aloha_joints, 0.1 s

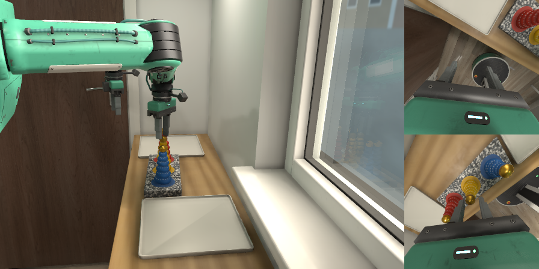R joints 91 -7 -108 73 -83 73 125, 559 163 166, 0 0 -100, -72 -69 0, 35. L joints 67 82 -76 125 82 -85 -133, 430 415 202, 0 0 -100, 9 -100 0, 70. Torso joints 696. Base. Camera 304 -922 516, 33 89 -30, 94 -34 2
[1.170, 1.435, -1.328, 2.173, 1.431, -1.475, -2.315, 0.63, 1.596, -0.115, -1.878, 1.276, -1.450, 1.276, 2.178, 0.32, 0.696, 0.000, 0.000, 0.000]

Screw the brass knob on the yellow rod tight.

[1.170, 1.435, -1.327, 2.174, 1.431, -1.475, -2.314, 0.63, 1.648, -0.087, -1.854, 1.384, -1.434, 1.296, 2.259, 0.63, 0.696, 0.000, 0.000, 0.000]
